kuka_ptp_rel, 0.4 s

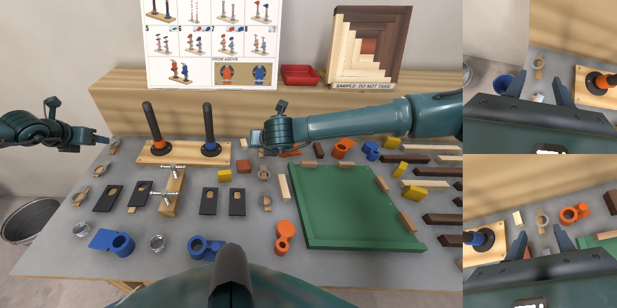R joints 96 28 -114 102 -137 65 96, 575 -109 88, 68 -4 -73, -6 -100 -1, 54. L joints 103 68 -125 89 -108 28 33, 591 437 88, 68 -3 -73, -4 -100 0, 53. Torso joints 356. Base. Head 0 44. Camera 111 0 488, 72 0 -69, 0 -100 0

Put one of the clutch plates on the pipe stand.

L: PTP_REL {A1 -1.53, A2 -4.62, A3 1.28, A4 -4.73, A5 1.96, A6 3.81, A7 6.93}
